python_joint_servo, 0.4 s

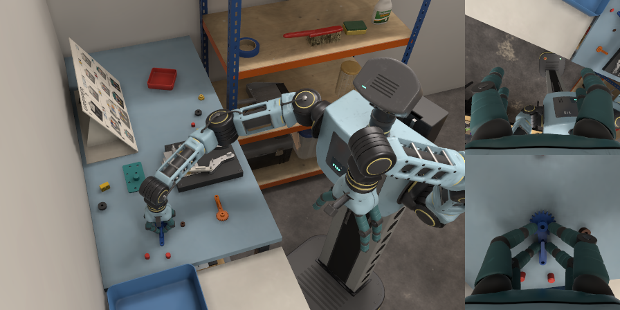R joints 66 41 -68 58 -112 89 47, 571 -364 21, -5 -7 -100, -84 54 0, 15, tips 18 -15 130, 19 16 131, -19 11 131, -19 -11 131. L joints 162 15 -136 60 -26 115 -60, 411 167 532, 0 0 -100, 0 -100 0, 112, tips 19 66 131, 19 -66 131, -19 -66 131, -19 66 131. Torso joints 715. Base. Camera 959 416 1375, -43 -48 -76, -76 65 2
right.servo_j([1.157, 0.713, -1.181, 1.011, -1.951, 1.560, 0.824])
right.gripper.move(0.015)
right.move_thumb(0.018, -0.015, 0.130)
right.move_index(0.019, 0.016, 0.131)
right.move_middle(-0.019, 0.011, 0.131)
right.move_ring(-0.019, -0.011, 0.131)
left.servo_j([2.826, 0.266, -2.365, 1.043, -0.452, 2.005, -1.048])
left.gripper.move(0.112)
left.move_thumb(0.019, 0.066, 0.131)
left.move_index(0.019, -0.066, 0.131)
left.move_middle(-0.019, -0.066, 0.131)
left.move_ring(-0.019, 0.066, 0.131)
torso.move(0.715)
base.move(0.000, 0.000, 0.000)

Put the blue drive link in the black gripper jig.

right.servo_j([1.158, 0.718, -1.179, 1.021, -1.949, 1.563, 0.827])
right.gripper.move(0.000)
right.move_thumb(0.018, -0.012, 0.129)
right.move_index(0.019, 0.008, 0.129)
right.move_middle(-0.019, 0.004, 0.128)
right.move_ring(-0.019, -0.003, 0.128)
left.servo_j([2.824, 0.265, -2.365, 1.040, -0.452, 2.006, -1.049])
